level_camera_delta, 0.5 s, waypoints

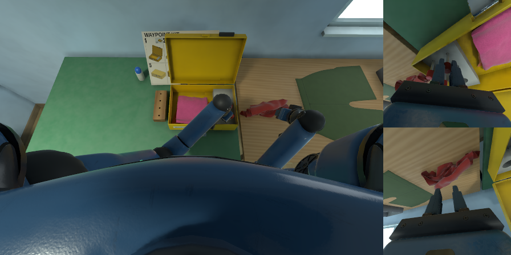R 422 635 314, 17 83 53, -95 0 30, 28. L 164 735 348, 20 96 20, -70 0 71, 17. Base. Head 0 69. Camera 834, 0 93 36, 100 0 0

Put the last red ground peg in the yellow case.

R500500500 L500501500500500500510 B500500500
